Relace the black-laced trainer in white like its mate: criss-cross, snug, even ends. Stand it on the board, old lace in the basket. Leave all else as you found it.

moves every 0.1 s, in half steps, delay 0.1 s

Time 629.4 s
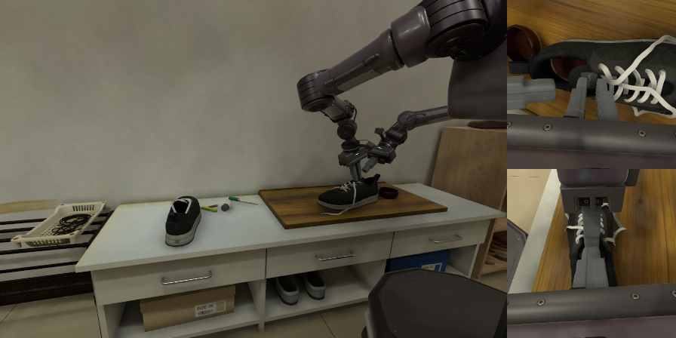C516 R616568495431564468457499590000e719495471 L608576491534594508415534460011e542493427

hold
hold
L506502500495500512500
L511504503492500523500
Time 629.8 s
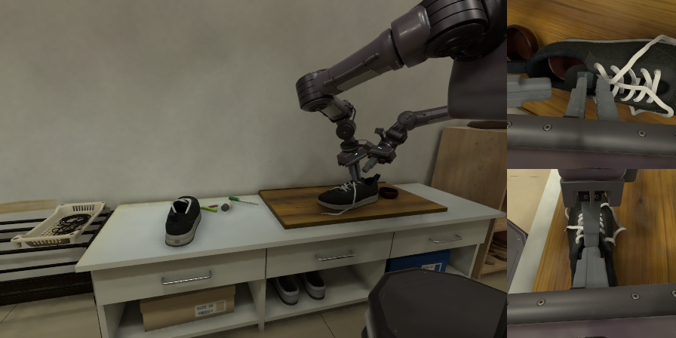C516 R616568495431564468457499590000e719495471 L608576491531595507414531459011e544493429

L510506505494498523500
L506508505496498516500
L499508498
L494506495
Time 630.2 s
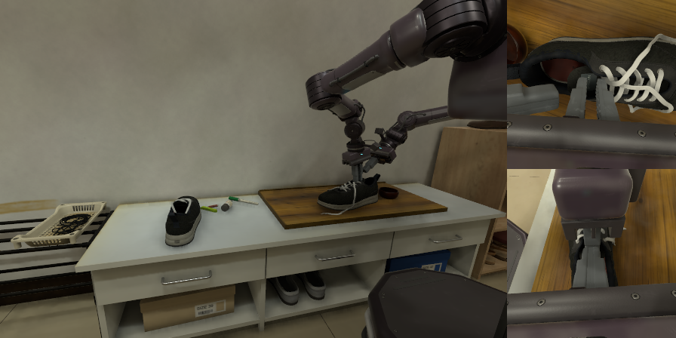C516 R617568495431564468457499590000e719495471 L610578492519598504411519458011e551492435

L490506495
L490504495
hold
hold
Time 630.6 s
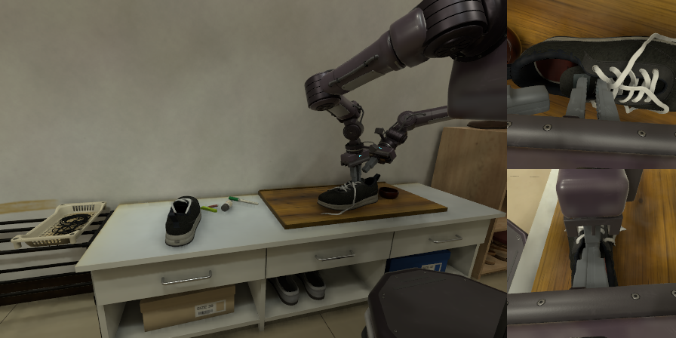C516 R616568495431564468457499590000e719495471 L608579491519598504411519458011e549493433

hold
L500504500
L502508499500500500489
L501508498
hold
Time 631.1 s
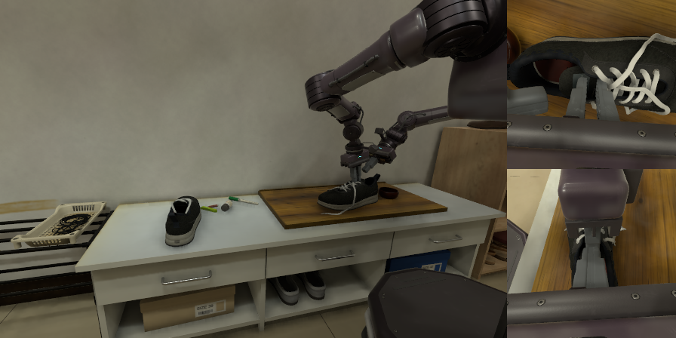C516 R617568495431564468457499590000e719495471 L609580491519598504411519458011e550493434

hold
L500498500
hold
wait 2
R501498498500500500540 L499494498495504485500
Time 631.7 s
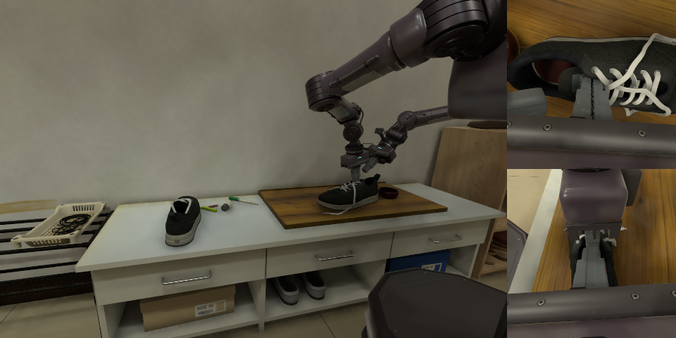C516 R616568495431564468457499590000e719495471 L608580491519598504411519458001e550493434

L499492496489506470500
L496490495485508469500
L498488492480510475500e517490516
L500486492480508481500e527480529
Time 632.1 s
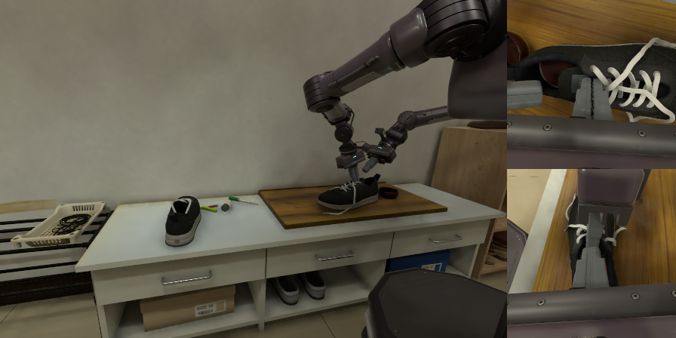C516 R617568495431564468457499590012e719495471 L608579491537592493414532460001e550493434

L500486487480508487500e533476534
L499484482489514497500e521472527
L498484478497522505500e509464518
L492482473506532515500e503454518
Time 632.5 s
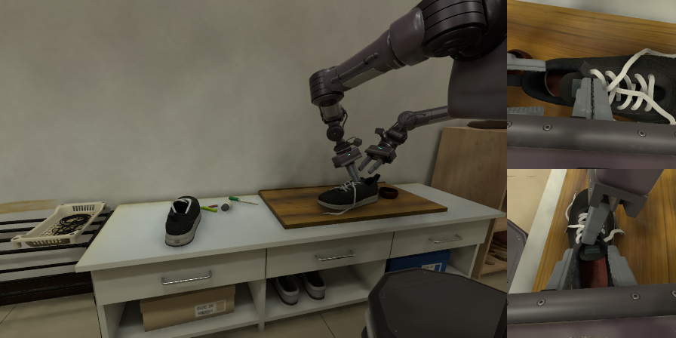C516 R617568495431564468457500590040e719495471 L608576488542588479413533464001e553486439

L488482472514542521500e501446518
L484482473517548522500e502444514
L482482474517548522500e504454513
L481482477517548524500e505456509
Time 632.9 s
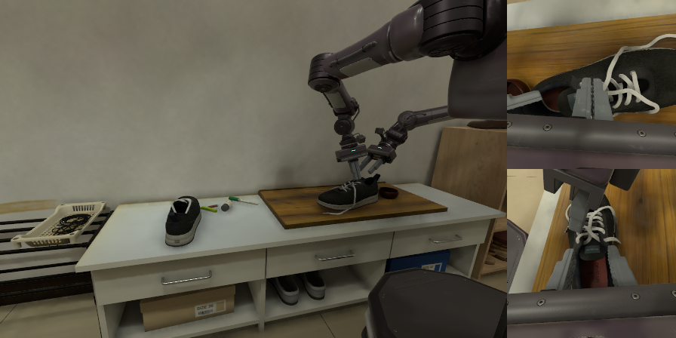C516 R617568495431564468457499590040e719495471 L605572482521595478402521498001e552475441

R498500499 L479482479517546524500e510448512
R485508492 L475482480514544527500e519450515
R473518485 L469482480511542532500e528450519
R466522483 L468480482512542534500e537448518
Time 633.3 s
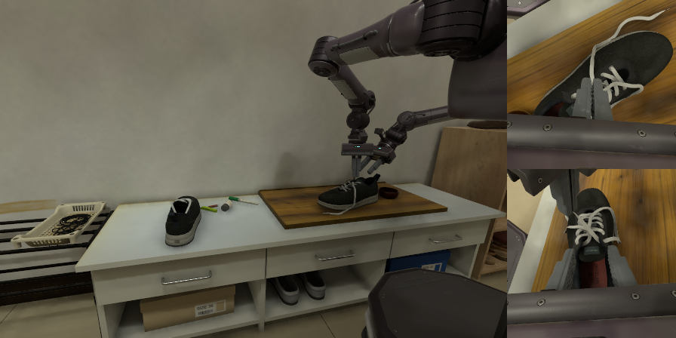C516 R614569494431564467457500590040e717497471 L600569478495599487406500533001e555463444

R466520485500500500500 L466480485512542534500e534458515
R480518489 L464480485512542534500e531470512
R492516494 L464480485513542536500e532474511
R497514497 L467478487513542536500e541474513
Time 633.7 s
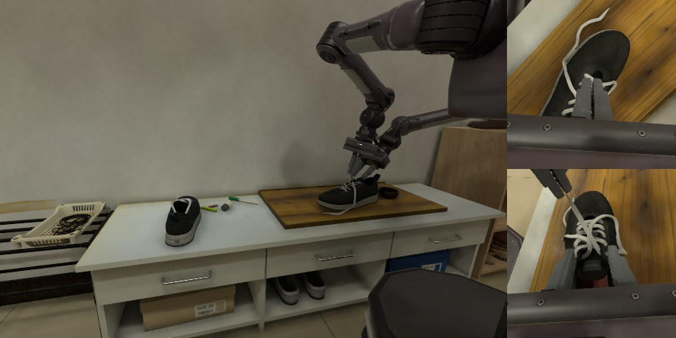C516 R609574491431564467457500590040e712499471 L592565475468595503425472560001e562455447

R499512498 L468478489512542534500e554462513
L468478489512542534500e558466512
L468478489512540534500e564472511
L463474486510536533500e562470507
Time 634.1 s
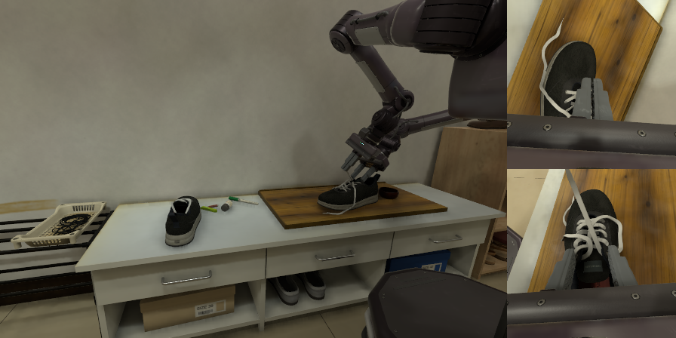C516 R608575491430564467457500590040e711499471 L585560472449582526458450576001e575447449

L453468482508530529500e544470502
L439462476504520522500e527458492
L427456471501510516500e504450484
L420450469498504515500e475456480
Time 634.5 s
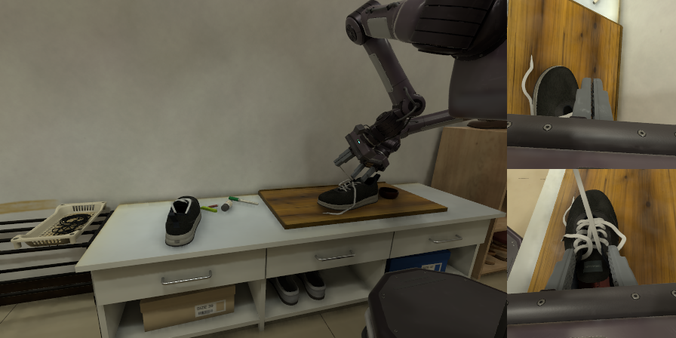C516 R608575491430563467457500590040e711499471 L573552468440569541485440579001e581438448

L420452469498502513500e437472477
L427456471499502511500e417488474
L438462474500502508500e419496472
L454470478500502506500e431496472
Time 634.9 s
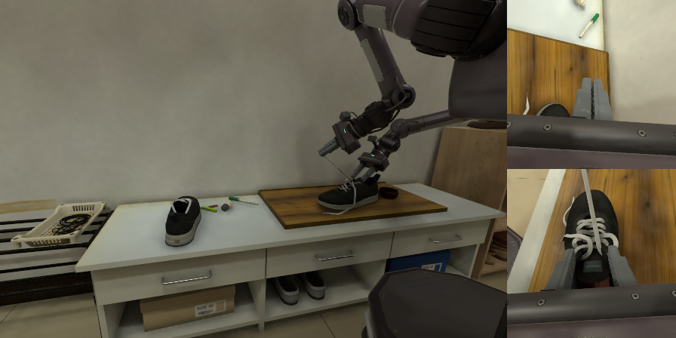C516 R608575491430563467457500590040e711499471 L556542462436564541492440580001e565434442

L470478482e447496476
L485488490
hold
L499498498
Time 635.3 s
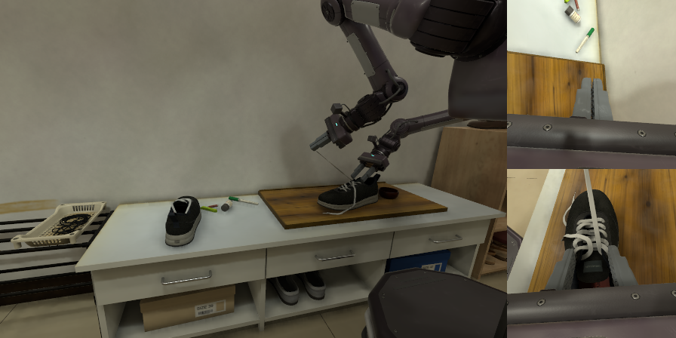C516 R608575491430563467457500590040e711499471 L550538459435563542494440580001e559433438

hold
hold
L497498497
L497496497
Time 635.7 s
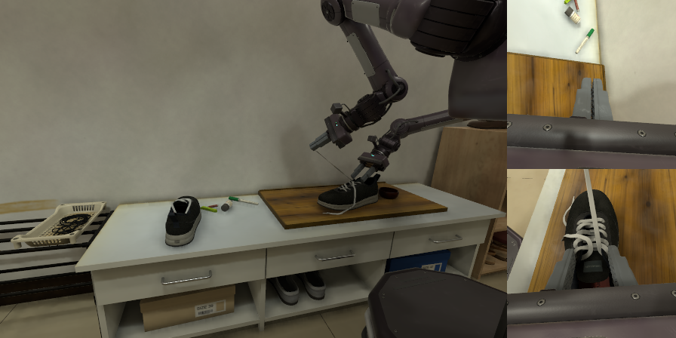C516 R608575491430563467457500590040e711499471 L550538459434563542494440580001e558433438

hold
L499498498
hold
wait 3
L499498498499500498500
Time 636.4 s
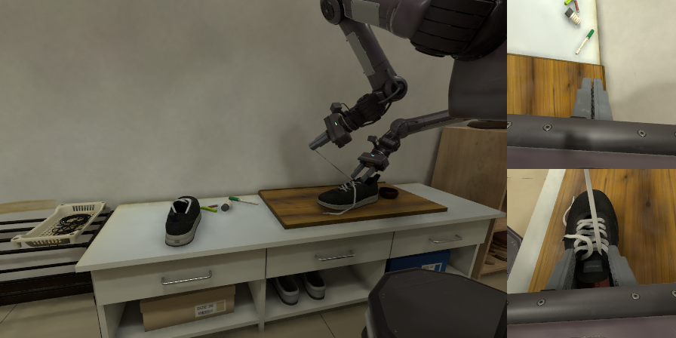C516 R608575491430563467457500590040e711499471 L550538459435563542494440580001e558433438

hold
hold
hold
L497498497
L494496495e483502492
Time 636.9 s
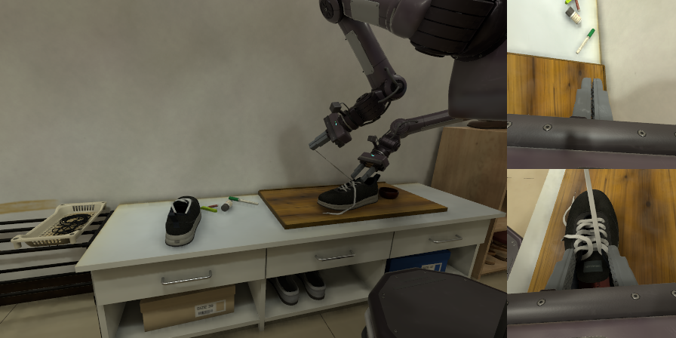C516 R608575491430563467457500590040e711499471 L550538459435564542493441580001e557432437

L495496497
hold
hold
L499498498
hold
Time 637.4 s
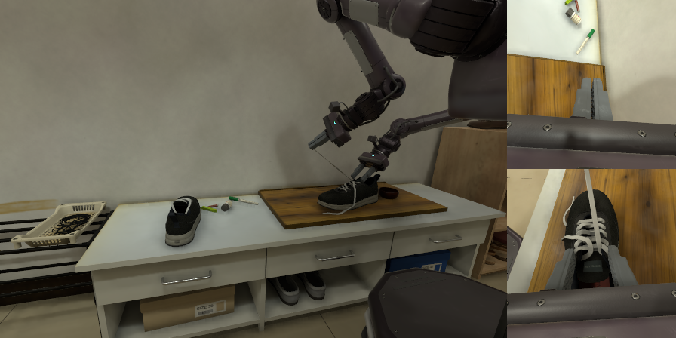C516 R608575491430563467457500590040e711499471 L549537458435564542493441580001e555432436

hold
L497496497
hold
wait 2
L492534521495494489500
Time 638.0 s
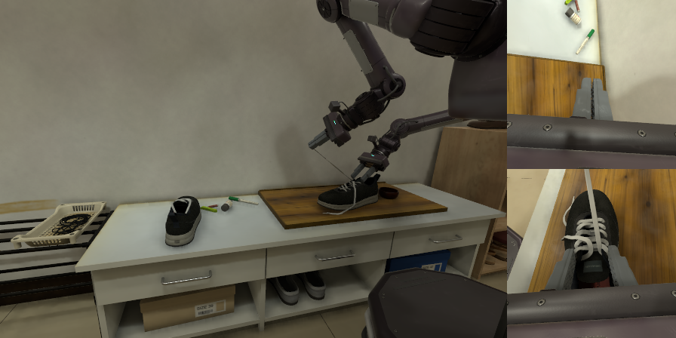C516 R608575491430563467457500590040e711499471 L549537458436564542493441580001e555432436

L486566550488490474500e419532457
L486576565488490466500e400554444
L490572565488492466500e412574449
L494574564488492466500e432586460
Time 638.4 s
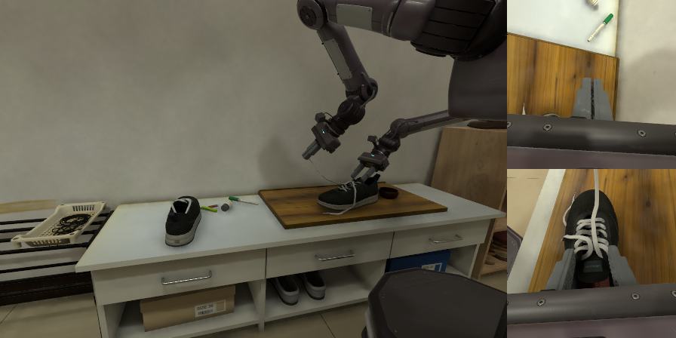C516 R608575491430564467457500590040e711499471 L546553471449580531475452584001e537443426

L499574561488492466500e455588474
L508574554487496470500e478584490
L516576547486502475500e497582503
L526578540485506477500e513568521
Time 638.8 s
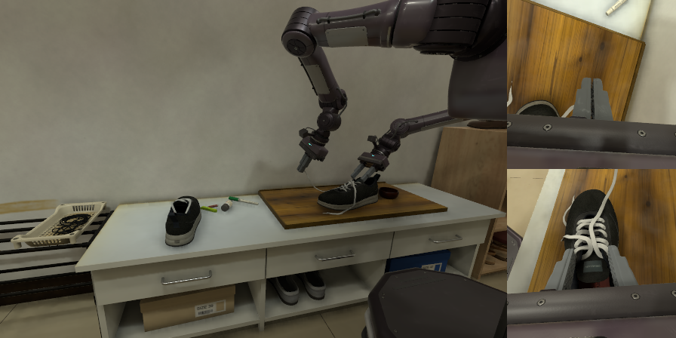C516 R608575491430564467457500590040e711499471 L547569483467592520463468587001e531462424

Re495506497 L533578534485508477500
L537578533487510479500
L534576530488508481500
L525566522492506486500
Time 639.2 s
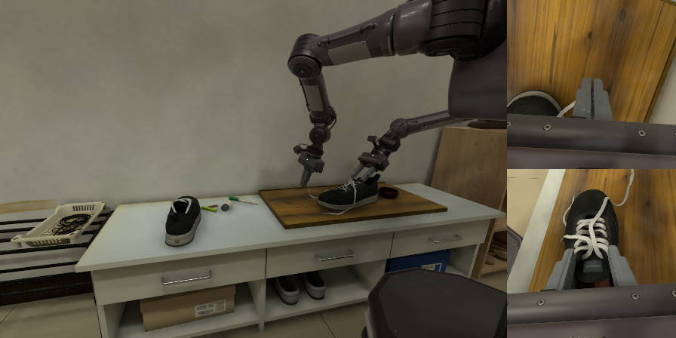C516 R608575491430564467457500590040e711500471 L554587491483598511465484592001e538473431

L514556511
L505550503499500498500
L502544499500500500513
L502526499
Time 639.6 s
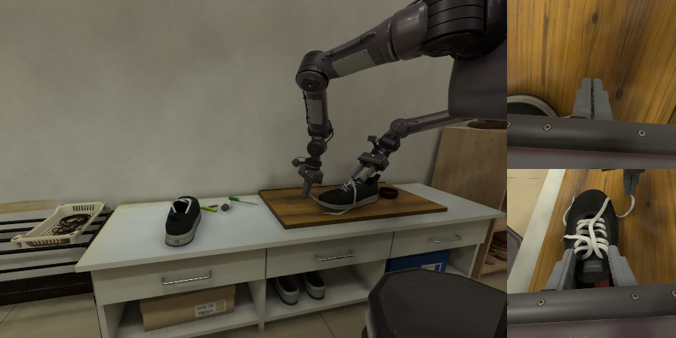C516 R608575491430564467457500590040e711500471 L556599492486599509466487593001e544481434

hold
hold
L500498500
hold
